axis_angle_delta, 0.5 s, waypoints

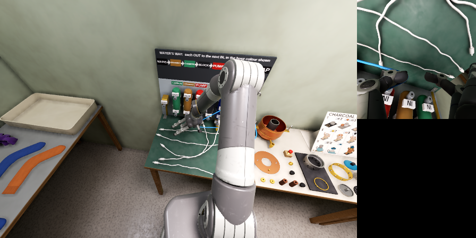R 647 -34 898, 24 8 -97, -15 99 4, 37, tips 0 -31 157, 30 125 157, 0 29 160, -30 125 157. Base. Head -8 48. Camera 16 141 1712, 66 -9 -74, -14 -99 0

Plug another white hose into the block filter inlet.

position: -0.3 1.3 -0.7; rotation: 0.39 0.45 0.80 2.4; gripper: 1.8; thumb: 0.0 2.4 -0.9; index: 0.0 0.0 0.0; middle: 0.0 0.0 0.0; ring: 0.0 0.0 0.0
base: 0.0 0.0 0.0
